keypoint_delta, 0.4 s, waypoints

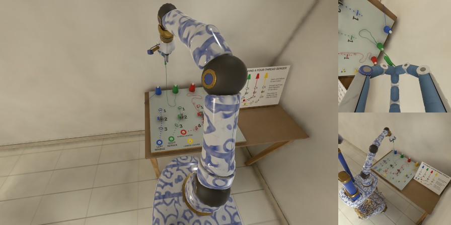R -21 336 672, -7 83 55, -8 -55 83, 0, tips 0 -6 135, 7 4 135, -6 4 136. Base. Head -6 51. Camera 1516, 0 78 62, 100 0 0

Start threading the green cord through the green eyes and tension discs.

R500500499501502497501497505t500507495i491495494m510493493 B508501500 E501500
